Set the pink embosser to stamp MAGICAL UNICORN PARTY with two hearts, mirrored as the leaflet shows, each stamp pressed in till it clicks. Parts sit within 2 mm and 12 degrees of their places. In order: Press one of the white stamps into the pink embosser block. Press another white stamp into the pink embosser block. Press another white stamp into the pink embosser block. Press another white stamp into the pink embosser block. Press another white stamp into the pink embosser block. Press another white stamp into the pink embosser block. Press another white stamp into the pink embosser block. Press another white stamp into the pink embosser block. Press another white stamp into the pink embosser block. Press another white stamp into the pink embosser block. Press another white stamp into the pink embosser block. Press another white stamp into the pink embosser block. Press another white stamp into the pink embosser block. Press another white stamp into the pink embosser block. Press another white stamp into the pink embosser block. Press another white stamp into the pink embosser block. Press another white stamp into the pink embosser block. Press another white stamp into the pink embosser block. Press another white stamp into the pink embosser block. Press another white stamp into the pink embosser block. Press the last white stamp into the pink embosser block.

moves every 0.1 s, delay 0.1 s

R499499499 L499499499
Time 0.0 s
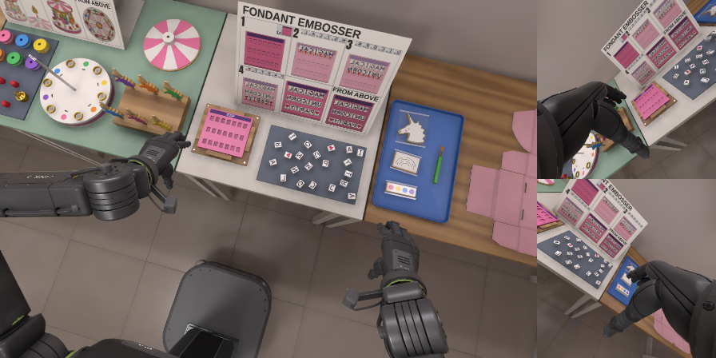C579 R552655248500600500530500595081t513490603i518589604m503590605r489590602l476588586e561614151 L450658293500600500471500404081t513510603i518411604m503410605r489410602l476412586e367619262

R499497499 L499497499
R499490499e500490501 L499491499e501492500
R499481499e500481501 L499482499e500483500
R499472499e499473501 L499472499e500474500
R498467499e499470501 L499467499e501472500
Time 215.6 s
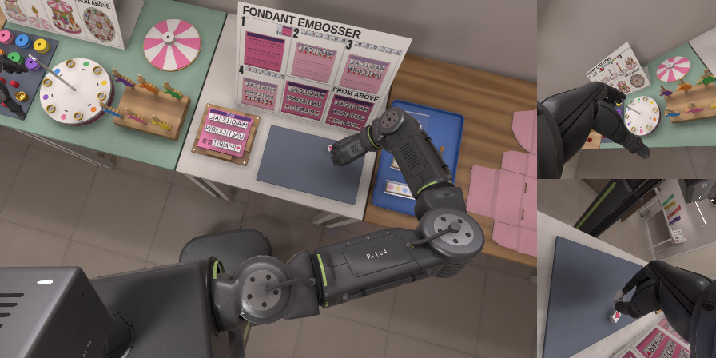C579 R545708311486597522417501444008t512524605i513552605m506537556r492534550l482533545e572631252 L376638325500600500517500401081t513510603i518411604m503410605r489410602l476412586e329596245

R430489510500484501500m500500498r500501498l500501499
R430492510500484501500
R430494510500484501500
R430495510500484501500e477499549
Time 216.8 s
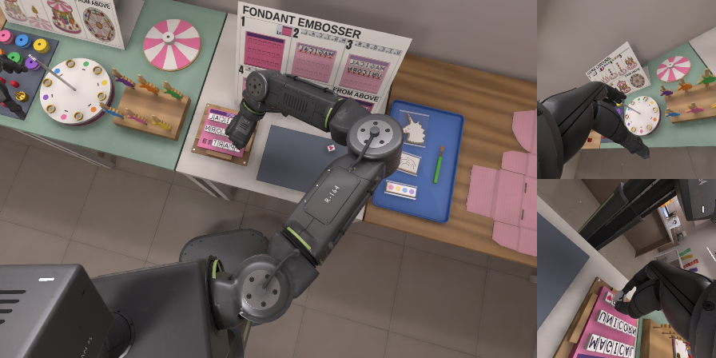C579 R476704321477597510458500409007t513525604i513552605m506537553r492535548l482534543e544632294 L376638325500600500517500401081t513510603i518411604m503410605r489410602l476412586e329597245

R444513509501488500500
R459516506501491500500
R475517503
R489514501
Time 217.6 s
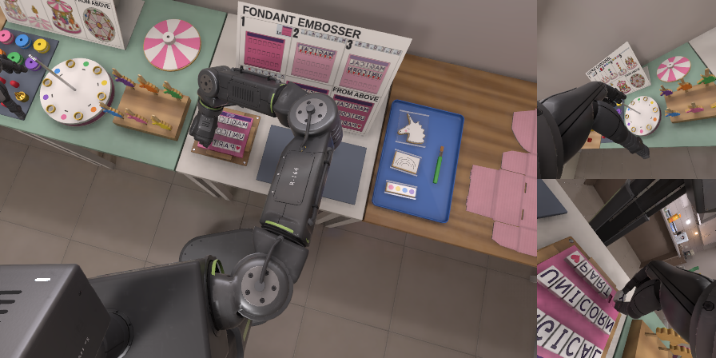C579 R453712325475597506475500403007t513525604i513552605m506537553r492535548l482534543e522639306 L376638325500600500517500401081t513510603i518411604m503410605r489410602l476412586e329596245

hold
hold
hold
R501500499
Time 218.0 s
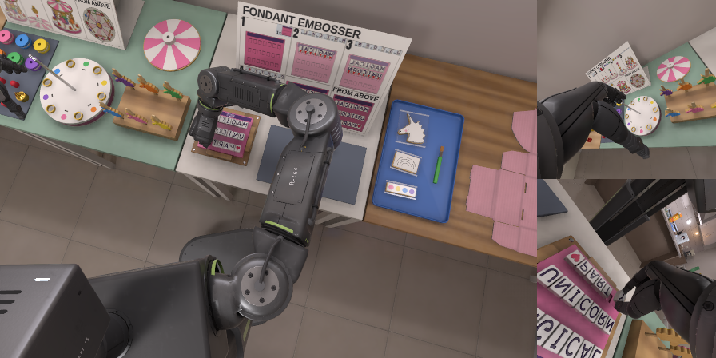C579 R453712325475597507475500403007t513525604i513552605m506537553r492535548l482534543e522639306 L376638325500600500517500401081t513510603i518411604m503410605r489410602l476412586e329596245

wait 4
R502499499
hold
hold
hold
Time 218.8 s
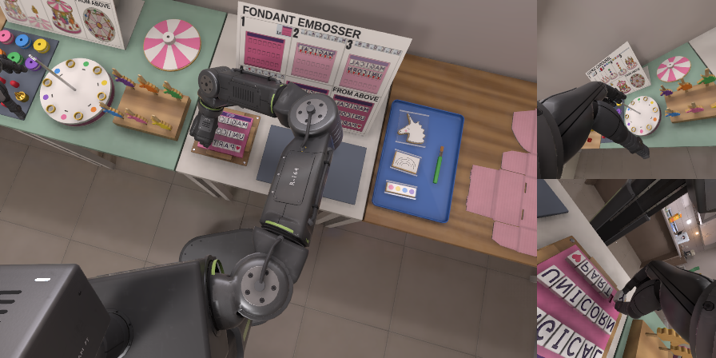C579 R454712325475597507475500403007t513525604i513552605m506537553r492535548l482534543e522639306 L376638325500600500517500401081t513510603i518411604m503410605r489410602l476412586e329596245

R500500499
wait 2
R501502498499502499500
R502505498498503499500
R502507498
R502508499
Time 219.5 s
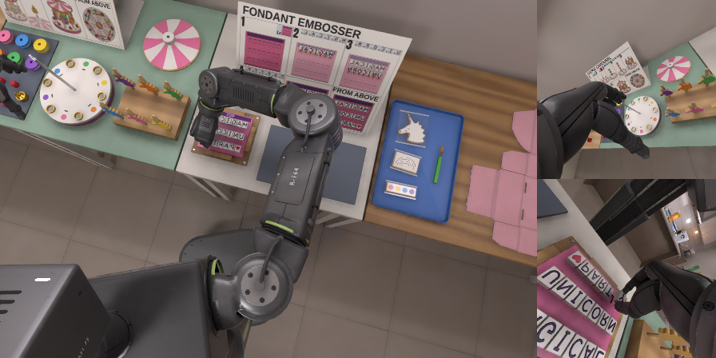C579 R454713324476597506473500404007t513525604i513552605m506537553r492535548l482534543e522639306 L376638325500600500517500401081t513510603i518411604m503410605r489410602l476412586e329596245

R501508499
R501508498
R500507498e496500501
R500505499e496500501
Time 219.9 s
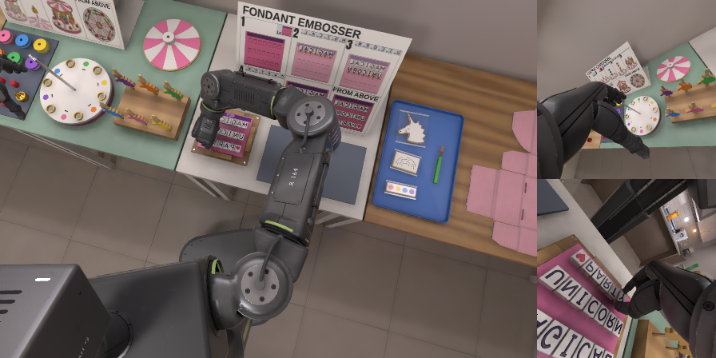C579 R454716324476597505472499404007t513525604i513552605m506537553r492535548l482534543e521641306 L376638325500600500517500401081t513510603i518411604m503410605r489410602l476412586e329596245

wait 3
Rt502511497i502489497r500501499l500501500
R501501499t500504499i500496499
R501500499t500499500i500501500r500499500l500499500
R500499499t500499500i500501500r500499501l500499500
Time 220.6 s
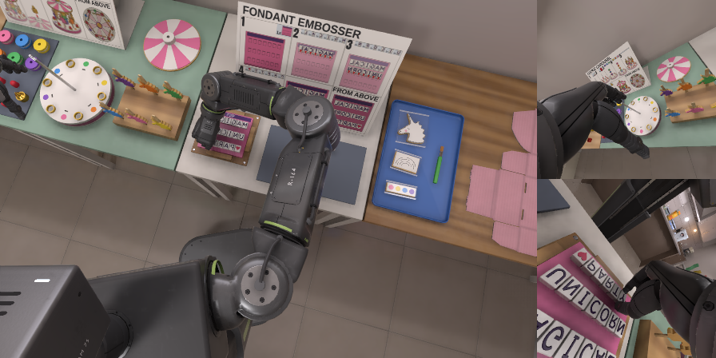C579 R454716324476597506472499404009t512524604i513553606m506537553r492535547l482535543e521641306 L376638325500600500517500401081t513510603i518411604m503410605r489410602l476412586e329596245

R500496499t500498500i500502500
R501492499t500498500i500502500
R508484498500502499500t500498500
R517477498500505499500t500499500i500502500
R534476497499511498500i500502500m500500502r500500503l501500503
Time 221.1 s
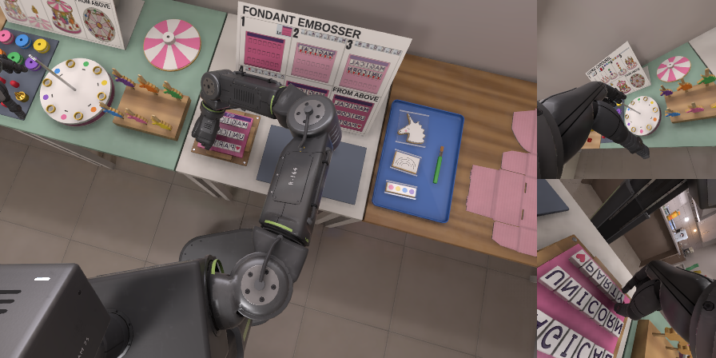C579 R455714324477597506472499404012t512521604i513555606m506537553r492534548l482534543e522640306 L376638325500600500517500401081t513510603i518411604m503410605r489410602l476412586e329596245

R550479496499516497500t500501500m500500505e544482481
R561485495498519496500m500501506l501499505
R566488494497520495500m500500504r500501503
R567492494497521495500m500501503r500500503l500500503
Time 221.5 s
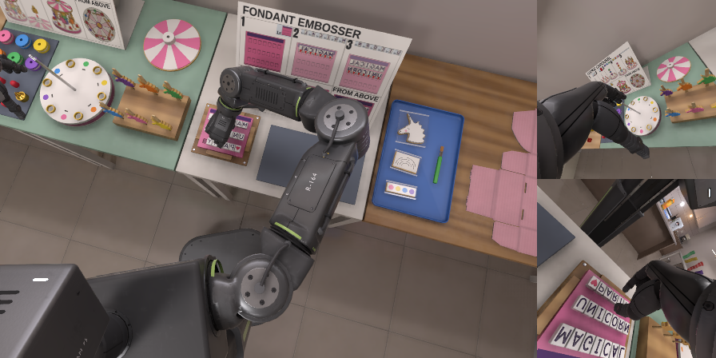C579 R471707324482598509455500411013t512522604i513557606m506537558r492534551l482533547e541633297 L376638325500600500517500401081t513510603i518411604m503410605r489410602l476412586e329596245

R567494494496521495500l500500502
R567497495496521495500m500500502e538494464
R567498495496521496500r500500501e535494462
R567499495496521496500r500500501e530495464
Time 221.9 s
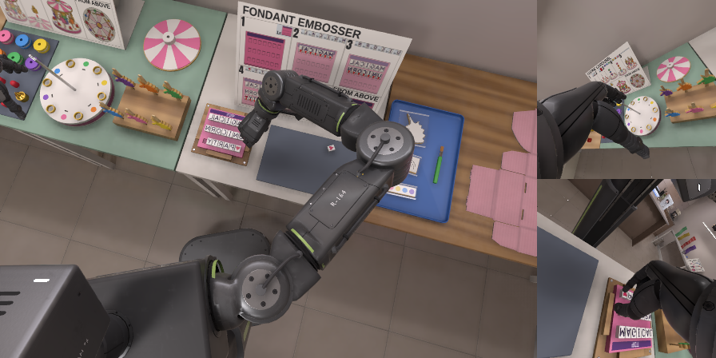C579 R491705323488599509437499422013t512522604i513557606m506538560r492534554l482533550e552632288 L376638325500600500517500401081t513510603i518411604m503410605r489410602l476412586e329596245

R567500495496521496500m500500501
R567502495496521496500
R567504495495521496500
R567506495495520496500m500499501
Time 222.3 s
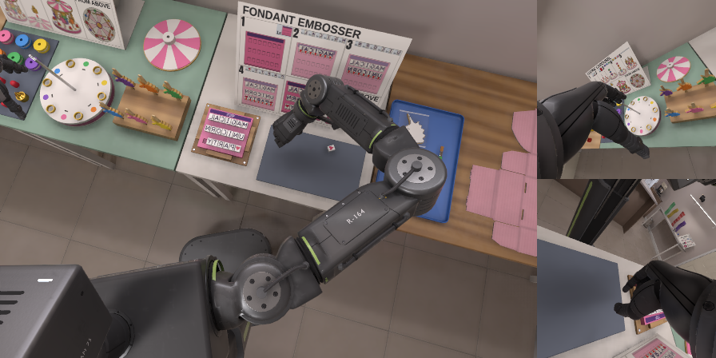C579 R513705321494600507420499440013t512522604i513557606m506537561r492534555l482533550e562630275 L376638325500600500517500401081t513510603i518411604m503410605r489410602l476412586e329597245

R566509495495520497500
R561515495496519497500
R553519496496517497500
R536518497498511498500
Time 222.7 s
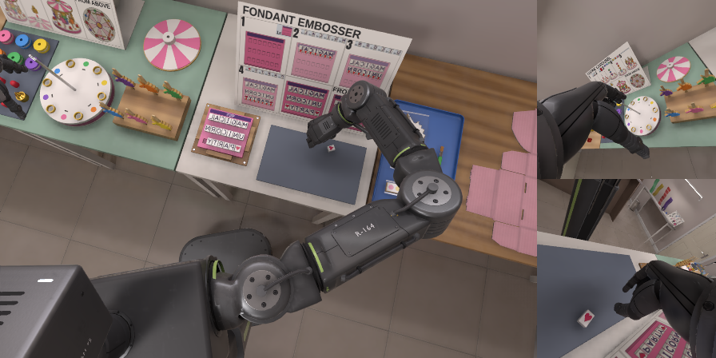C579 R538709320498600501407499463012t512522604i513557606m506536562r492534555l482533550e567632266 L376638325500600500517500401081t513510603i518411604m503410605r489410602l476412586e329597245

R519514498
R505508499500502499500
hold
hold
